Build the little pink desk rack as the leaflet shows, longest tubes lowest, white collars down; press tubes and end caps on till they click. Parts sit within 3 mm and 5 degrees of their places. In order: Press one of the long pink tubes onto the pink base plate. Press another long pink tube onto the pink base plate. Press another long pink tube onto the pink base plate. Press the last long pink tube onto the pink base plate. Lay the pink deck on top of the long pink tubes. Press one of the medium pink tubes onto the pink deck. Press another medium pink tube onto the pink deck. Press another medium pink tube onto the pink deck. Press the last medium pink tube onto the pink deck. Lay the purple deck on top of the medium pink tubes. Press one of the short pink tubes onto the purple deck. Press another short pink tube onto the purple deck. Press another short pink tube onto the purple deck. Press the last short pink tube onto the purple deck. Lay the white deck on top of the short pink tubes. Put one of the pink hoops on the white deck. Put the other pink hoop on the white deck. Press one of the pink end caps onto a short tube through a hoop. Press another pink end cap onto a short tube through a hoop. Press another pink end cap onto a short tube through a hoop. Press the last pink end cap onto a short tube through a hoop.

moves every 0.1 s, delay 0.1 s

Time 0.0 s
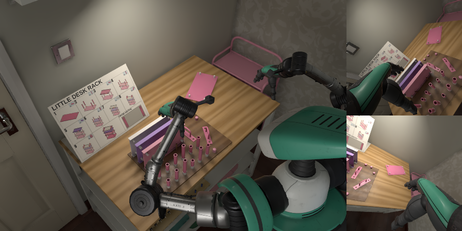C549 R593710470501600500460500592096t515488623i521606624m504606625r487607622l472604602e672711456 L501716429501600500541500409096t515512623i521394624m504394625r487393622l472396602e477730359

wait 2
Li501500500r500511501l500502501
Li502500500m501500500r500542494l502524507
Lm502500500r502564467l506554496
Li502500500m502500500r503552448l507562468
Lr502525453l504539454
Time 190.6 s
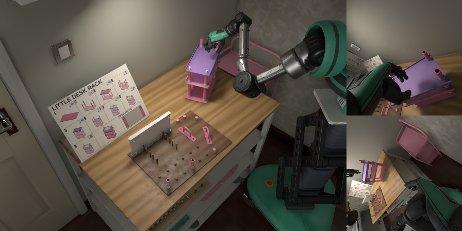C549 R694729533414513450473572564096t515488623i521606624m504606625r487607622l472604602e795701474 L548726554491600500597509479029t515475624i524431625m507431625r490459566l479461559e576709468

L483511445500489503500
L484512444500485504500
L484512444500483505500e512505458
L485512444500482505500e513503460
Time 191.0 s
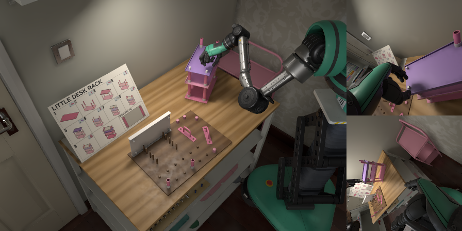C549 R694729533414512450473572564096t515488623i521606624m504606625r487607622l472604602e795701474 L542730532486599498599514496029t515475624i524431625m507431625r490459566l479461559e580712450

L486513444500482505500e516502462
L486513444500482505500e519502464
L486513444499483505500e520500465
L487513444499484504500e521499467
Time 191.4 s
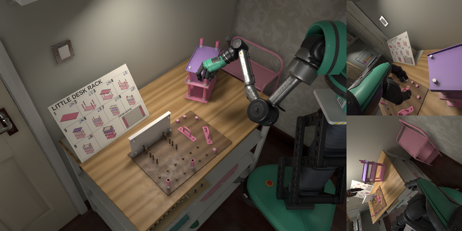C549 R694729533414512450473572564096t515488623i521606624m504606625r487607622l472604602e795701474 L536735509481598495596520520029t515475624i524431625m507431625r490459566l479461559e588712434

L487513444499484503500e523498470
L487513444499484502500e523498472
L487514444499484502500e523497475
L488515445499485502500e523496477
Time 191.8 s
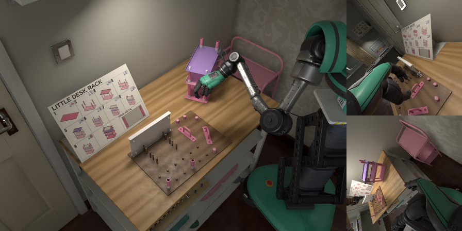C549 R694729533414512450473572564096t515488623i521606624m504606625r487607622l472604602e795701474 L531741486479597490589523540029t515475624i524431625m507431625r490459566l479461559e597711423

L488513445500485501500e522496480
L489513445500485500500e521496483
L489515445500484500500e519497486
L489516446501484500500e517497489
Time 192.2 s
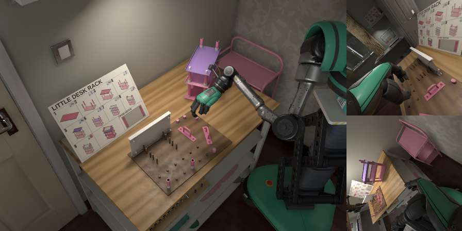C549 R694729533414512450473572564096t515488623i521606624m504606625r487607622l472604602e795701474 L526747464481597486578523558029t515475624i524431625m507431625r490459566l479461559e606710415

L489517446501484499500e515498492
L489518446502484497500e513500495
L490519447503483497500e509501498
L491522452505482496500e505503502
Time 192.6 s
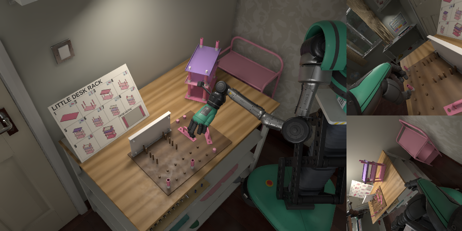C549 R694729533414513450473572564096t515488623i521606624m504606625r487607622l472604602e795701474 L522755441488598486563518575029t515475624i524431625m507431625r490459566l479461559e611709413

L492524459506482496500e500505506
L494528471506483496500e496507510
L496529482506485497500
L498522492504491498500
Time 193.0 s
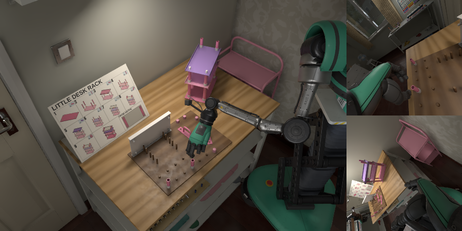C549 R694729533414513450473572564096t515488623i521606624m504606625r487607622l472604602e795701474 L520766429497600493544508590029t515475624i524431625m507431625r490459566l479461559e610712417

L500513498
L500506500
L500503500
L500501500
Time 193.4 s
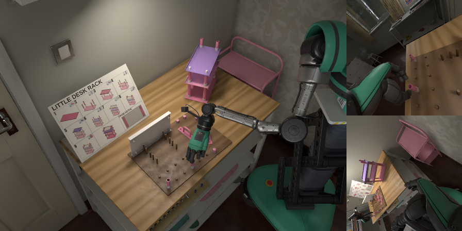C549 R694729533414512450473572564096t515488623i521606624m504606625r487607622l472604602e795701474 L520770428498600494541506591029t515475624i524431625m507431625r490459566l479461559e610713418

hold
hold
L500500500
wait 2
L500511499
L500523498t500496500i499502500m500502500r500500499l500500499
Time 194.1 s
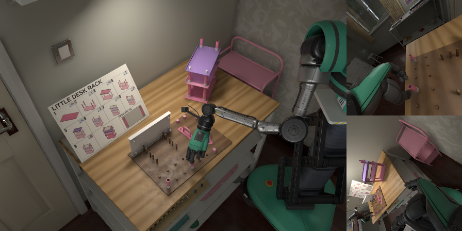C549 R694729533414512450473572564096t515488623i521606624m504606625r487607622l472604602e795701474 L520772428498600494542506591029t515475624i524431625m507431625r490459566l479461559e610713418

L500531499t500499500i500502500m500501500r500501500l501500500
L500530499t500498500
L500520500t500493498i500504499m499503499r500500499l500500499
Lt499500500i500501500m499500500r500499500l500500501
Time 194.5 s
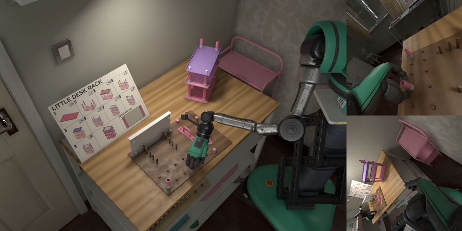C549 R694729533414513450473572564096t515488623i521606624m504606625r487607622l472604602e795701474 L520783428498600494542506591024t515472624i524433625m506433625r490460566l479461559e610716422

Lt500496499i499503499m500502499r500499499l500500499
Lt500503501i500500501m500500501r500500501l500500501
Lt500499501i500503501m500503501
Lt500499501i500503501m500503501
Lt500497501i500506500m500505500
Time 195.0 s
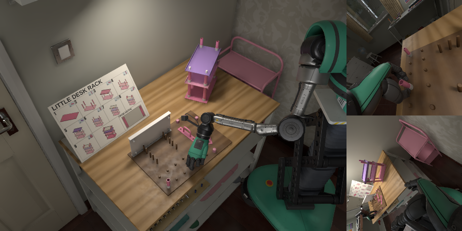C549 R694729533414513450473572564096t515488623i521606624m504606625r487607622l472604602e795701474 L520783428497600494542506591020t515470624i524436626m506435625r490460566l479461560e610716422

Lt500496500i500507499m500505500
Lt500495500i500506500m500505500
Lt500495500i500506500m500505500
Lt500500499i500500499m500505500
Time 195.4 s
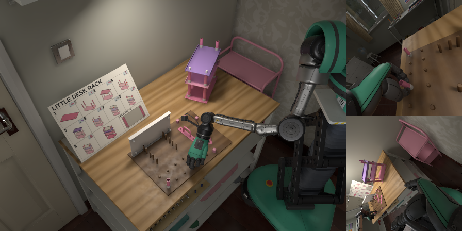C549 R694729533414512450473572564096t515488623i521606624m504606625r487607622l472604602e795701474 L520783428497600494542506591011t515467625i524442626m506441625r490460566l479461560e610716422

Lt500500499i500500499m500505500
Lt501493498i499505498m500501499
Lt501487497i499508499m500502498r500500498l500500498
Lt501486497m500502498r500500497l501500497
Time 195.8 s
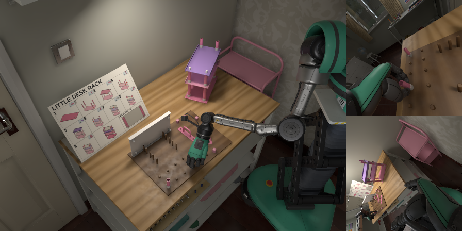C549 R694729533414513450473572564096t515488623i521606624m504606625r487607622l472604602e795701474 L520783428497600494542506591009t515467624i524443625m506443626r490460566l479461560e610716422

L500497502i498508498m500504498
L499485508r500500497l501499497e497498497
L499473517500501500500i498509497m500505498r500500497e496497497
L499471530499507501500l500500498e497497497
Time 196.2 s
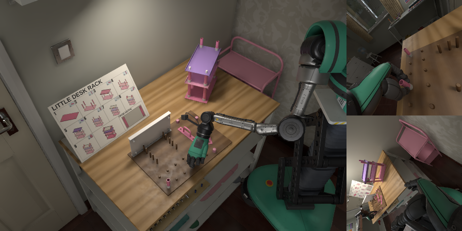C549 R694729533414513450473572564096t515488623i521606624m504606625r487607622l472604602e795701474 L520779429497600494542506591007t514465625i524443627m506443625r491460562l479460556e609715421

L500476539498514502500t503487496r500500497l500500498
L500479547498518502500t503485495i497510496m499506497l500500498
L500478550499518502500r500500497l500499498
L499477552499516502500t504485495r499499498l500499498e489499504
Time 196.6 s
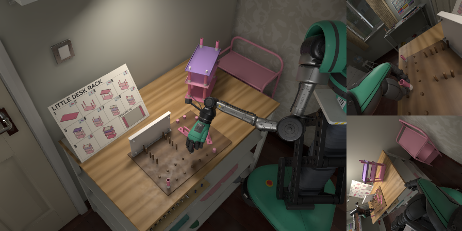C549 R694729533414512450473572564096t515488623i521606624m504606625r487607622l472604602e795701474 L520769446493600493558510581007t514465625i525444626m506443625r491460559l479460553e608715421

L500477552499515502500e485499507
L500477552499514501500e483500510
L501477551500513501500m500505498r500499499l500499499e482501513
L501476551500513500500e480501515
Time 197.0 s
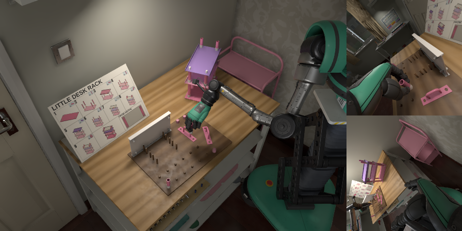C549 R694729533414513450473572564096t515488623i521606624m504606625r487607622l472604602e795701474 L519759467489599493573513567006t515465625i524444626m506443625r490459557l479459552e601715425

L501476551501512500500e479500518
L501476551501512500500i497511496r500499499e478499520
L501475551500512500500
L501475550500512499500
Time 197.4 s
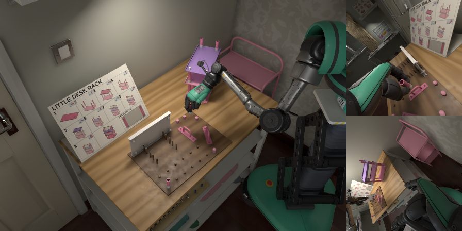C549 R694729533414513450473572564096t515488623i521606624m504606625r487607622l472604602e795701474 L520750488488599495584513553007t515465625i524444626m506443625r490458556l478458551e592714433

L501475550500513498500
L501475550501513498500e476494527
L501474550501513498500e475491529
L501473550500513498500e477490530
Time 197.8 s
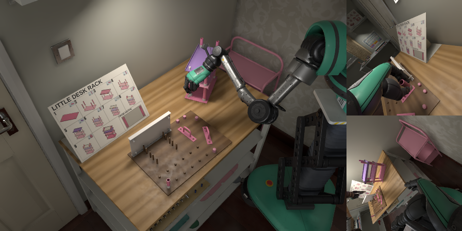C549 R694729533414512450473572564096t515488623i521606624m504606625r487607622l472604602e795701474 L520739509489599497592511538007t515465625i524443626m506443625r490458556l478458551e582712444

L501472550500514498500e478488532
L501473549500516497500
L501474548500516497500
L501477546500512497500
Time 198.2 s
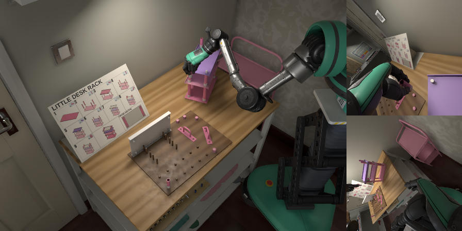C549 R694729533414513450473572564096t515488623i521606624m504606625r487607622l472604602e795701474 L520728529492600499598508518007t515465625i524443626m506443625r490458556l478458551e574707458

L501484540
L500496525
L500506510501501500500
L500508501
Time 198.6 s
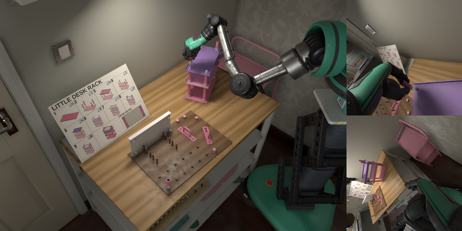C549 R694729533414512450473572564096t515488623i521606624m504606625r487607622l472604602e795701474 L520723543494600499599506511007t515465625i524443626m506443625r490458556l478458551e571704467

L500505499i497512495m500504498r500499500
L500502499
hold
hold
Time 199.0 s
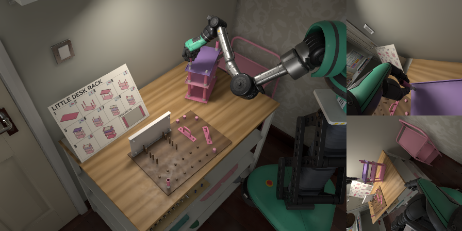C549 R694729533414513450473572564096t515488623i521606624m504606625r487607622l472604602e795701474 L520725542494600499599506510007t515465625i523443626m506443625r490457556l478458551e572704466

hold
L500500500
hold
L500501500
L500505500503500500500
L499510499506500499500e504505491
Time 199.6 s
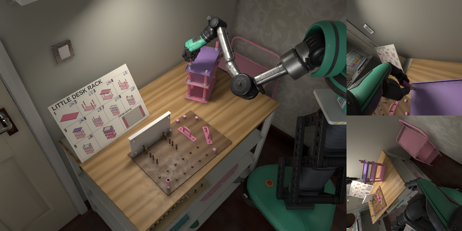C549 R694729533414513450473572564096t515488623i521606624m504606625r487607622l472604602e795701474 L520726543494600500599506510007t515465625i523443626m506443625r490457556l478458551e572705466

L499510498
L499507498t502485495i498513495m500503499
L500508500
L500510500
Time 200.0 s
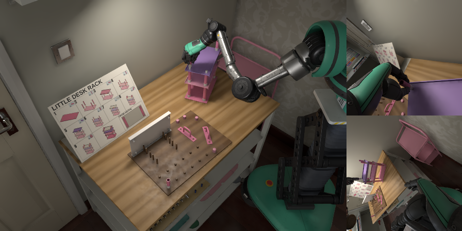C549 R694729533414513450473572564096t515488623i521606624m504606625r487607622l472604602e795701474 L520729542495600505599505510007t514465625i524444626m506443625r490457556l478458551e573706463

L501507500
hold
L500499500
hold
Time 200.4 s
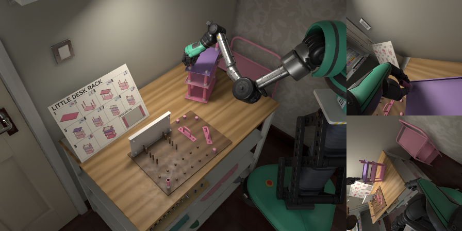C549 R694729533414512450473572564096t515488623i521606624m504606625r487607622l472604602e795701474 L520732542495600505599505510006t513465624i524444626m506443625r490457556l478458551e574707463

hold
Lt505486495m500504498
hold
L500499501
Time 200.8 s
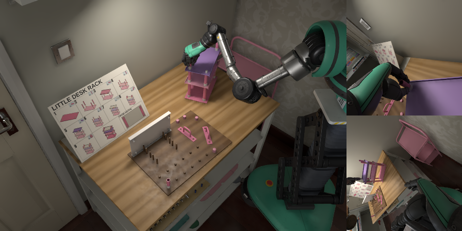C549 R694729533414512450473572564096t515488623i521606624m504606625r487607622l472604602e795701474 L520732542495600505599505510007t514465624i524444626m506443625r490457556l478458551e574707463

hold
hold
hold
L500504500t504478492i496515493m500507497
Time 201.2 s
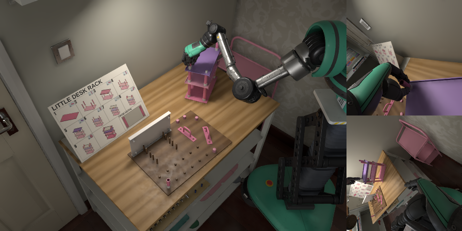C549 R694729533414513450473572564096t515488623i521606624m504606625r487607622l472604602e795701474 L520732543495600505599505510007t514465624i524444626m506443625r490457556l478458551e574707463

L500509500t505473489i496518492m500509496
L500513500t505472489
L501512500t506472489i495518492m500510496
L501512500t506474489m499512495
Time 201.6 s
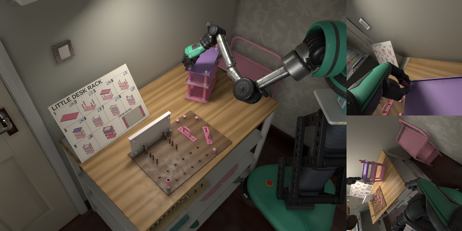C549 R695729533414512450473572564096t515488623i521606624m504606625r487607622l472604602e795701474 L520734543494600505599506510003t513462624i526447625m506442625r490457556l478458551e574707463

L500510500500500499500
L499501499t509476490i499515493m499518491
L501491498t500478489i502509496m500515492
L502490497
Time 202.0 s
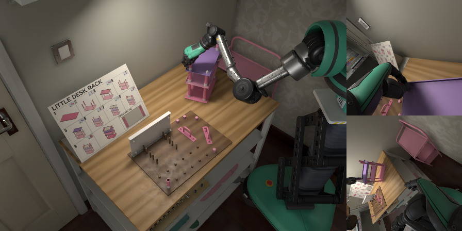C549 R694729534414513450474573563096t515488623i521606624m504606625r487607622l472604602e795701474 L520734543495600505599505510000t523455622i519450624m505447623r490457556l478458551e574707463

Lt495484493i501509497m500507497
L501497499t494493498i500507498m500502500r499500499
Lt494491497i499509497m500503499
Lt495488494i499511495m500505497
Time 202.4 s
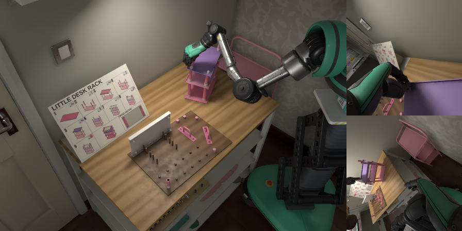C549 R694729533414512450473572564096t515488623i521606624m504606625r487607622l472604602e795701474 L520732543494600505599505510000t523456622i523447626m505448624r490457556l478458551e574707463

Lt495488495i499510496m500504498
Lt494494498i499508497m500502499
hold
Lt494492497m500503499
Lt495488495i497509496m500504498
Lt495489496i498509497
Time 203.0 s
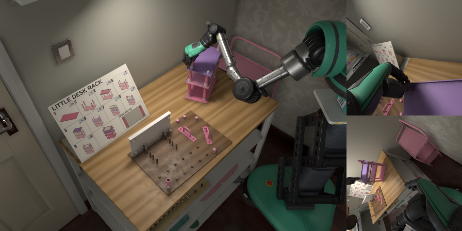C549 R694729533414513450473572564096t515488623i521606624m504606625r487607622l472604602e795701474 L520732543495600505599505510000t522456623i524447626m506448623r489457556l478458551e574707464

Lt494493497i498507497m500502499
hold
L501499499
L502499500t495491497i498508497m500503499
L502499500t495493497i499507497m500502499r500500501
Lt494502500i500499500m500495501r500501502l500500502
Lt493513502i500491500m500487502r501502506l501503505
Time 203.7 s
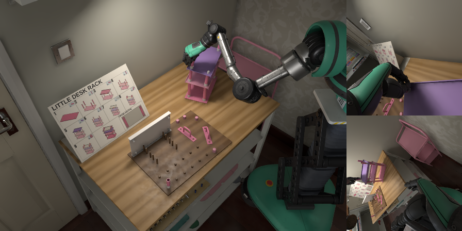C549 R694729533414513450473572564096t515488623i521606624m504606625r487607622l472604602e795701474 L520732543495600505599505510000t522457623i524447625m506448624r490457556l478458551e574707464

Lt493517502i500489500m500486501r501503507l501502507
Lt494518502i500487500m500489501r500501507l501502506
Lt495515500
Lt496510500r500500502l500500502
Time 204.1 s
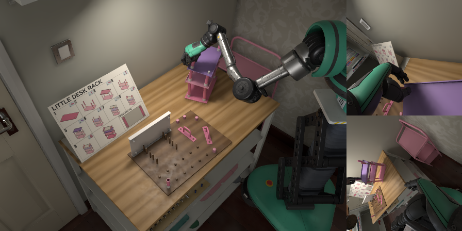C549 R694729533414512450473572564096t515488623i521606624m504606625r487607622l472604602e795701474 L520732543495600505599505510025t516473625i524435625m506433625r490460564l479461558e574707464

Lt500501500r500500502
Lt501497500r500500501
hold
Lt501497500
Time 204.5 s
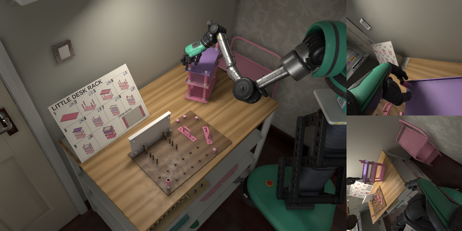C549 R694729533414512450473572564096t515488623i521606624m504606625r487607622l472604602e795701474 L520732543495600505599505510030t514477624i524432625m506432625r490460566l479461560e574707463

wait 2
L500498500
L500494500t500501500m500499500
L500481498
L499471493
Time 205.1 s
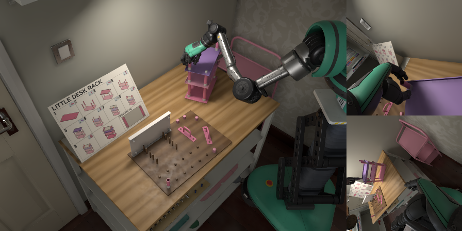C549 R694729533414513450473572564096t515488623i521606624m504606625r487607622l472604602e795701474 L520730543495600505599505510028t515475624i524432625m506432625r490460566l479461560e574707464

L494482476500500498500e497497484
L490502458500500496500
L488514447500500496500
L488515446500500497500
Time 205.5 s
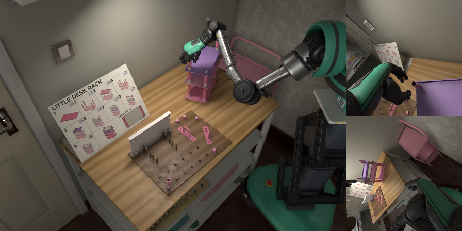C549 R694729533414512450473572564096t515488623i521606624m504606625r487607622l472604602e795701474 L518726531498600506600501510029t515476624i524432625m506431625r490460566l479461560e576708454

L488515447499500497500
L489515447499499497500e518505465
L489514447499499498500
L489514447
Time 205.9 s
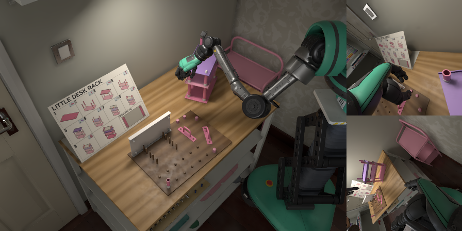C549 R694729533414512450473572564096t515488623i521606624m504606625r487607622l472604602e795701474 L514732509502600506599497510029t515476624i524432625m506431625r490460566l479461560e583711439

L489515447499500499500
L489515447
L489515447499499499500e519498474
L489515447e518497475
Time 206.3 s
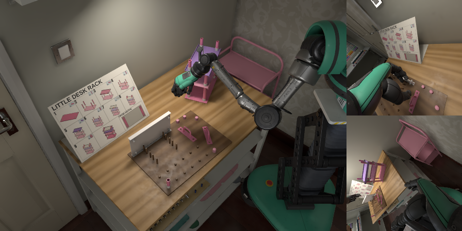C549 R694729533414512450473572564096t515488623i521606624m504606625r487607622l472604602e795701474 L509738488504600505599496510029t515476624i524432625m506431625r490460566l479461560e592712428

L489514447e517496477
L490515447500499499500
L490514447
L490515447499499500500
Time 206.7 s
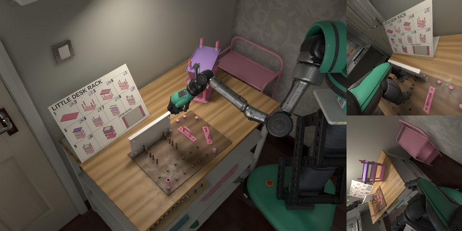C549 R694729533414512450473572564096t515488623i521606624m504606625r487607622l472604602e795701474 L505745466505600505599494511029t515476624i524432625m506431625r490460566l479461560e599710420

L490515447499499501500
L490515447499499501500
L490514448499499502500
L490515448499498502500e506492488
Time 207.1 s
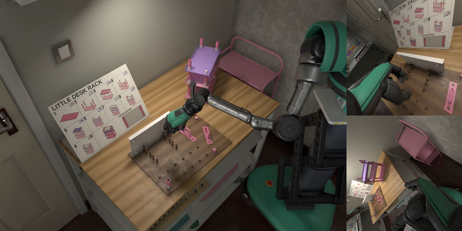C549 R694729533414512450473572564096t515488623i521606624m504606625r487607622l472604602e795701474 L501751444505600504599495513029t515476624i524432625m506431625r490460566l479461560e604708415

L490516448499498502500
L490516447498498502500
L491516447498498503500
L491517448498497504500
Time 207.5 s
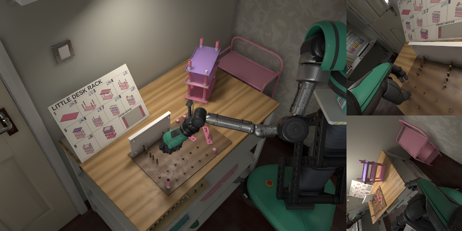C549 R694729533414512450473572564096t515488623i521606624m504606625r487607622l472604602e795701474 L497758422502600502599497515029t515476624i524432625m506431625r490460566l479461560e604705411

L493522453497496506500
L494525461497496507500
L497522476
L498514492499499502500
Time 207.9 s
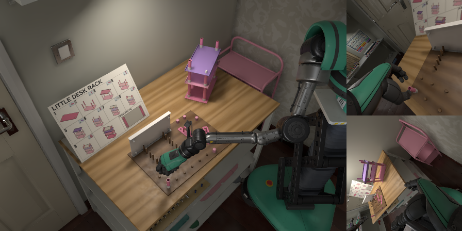C549 R694729533414513450473572564096t515488623i521606624m504606625r487607622l472604602e795701474 L494767404495600499598505520029t515476624i524432625m506431625r490460566l479461560e604705412

L499507500
L500503501
hold
hold
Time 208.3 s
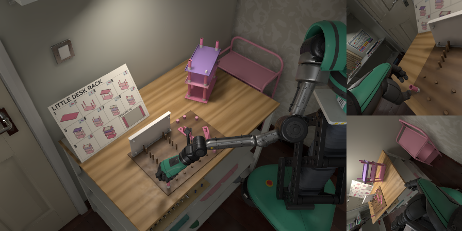C549 R694729533414513450473572564096t515488623i521606624m504606625r487607622l472604602e795701474 L494770403494600499598506520029t515476624i524432625m506431625r490460566l479461560e604706412

L500500500
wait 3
L500508501t500497500i500502500m500502500
L499515501t501493499i500504499m500504499r500500498l500500498
L499521500t500499500i500501500m500501500r500500501l501500500
